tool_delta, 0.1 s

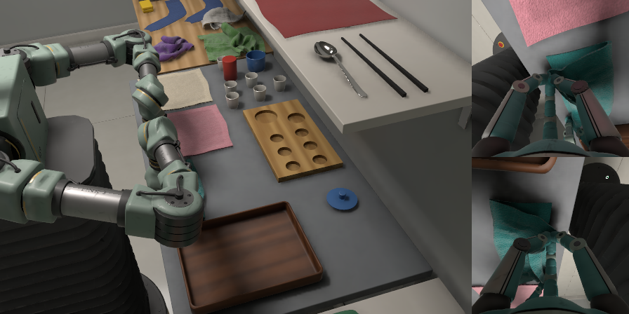R -237 865 830, -7 100 1, -98 -7 19, 0, tips 0 -6 148, 5 3 148, -10 7 148. L -278 865 987, -6 100 -3, 92 7 39, 1, tips 0 7 148, 8 -5 148, -8 -5 148. Base. Camera 899, -4 65 76, 100 6 0

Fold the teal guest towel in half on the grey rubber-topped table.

R500500500500500500516t500520488i478487482m524485483 L500500500500500500517t500478487i476515482m524515482 B500500500
